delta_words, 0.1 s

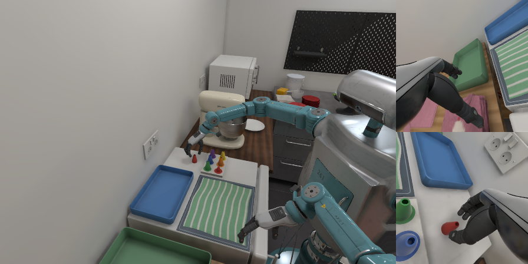R -2 717 959, 0 100 0, -93 0 -38, 39, tips 15 20 125, 21 74 125, 4 74 125. L 206 625 404, -17 99 -2, 98 17 12, 96, tips 15 12 123, 21 -106 124, 4 -106 125. Base. Camera 776, 1 51 86, 100 -2 0

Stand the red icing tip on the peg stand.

R down 25 close 8t500505500i500495500m500495500 L right 0 B500500500
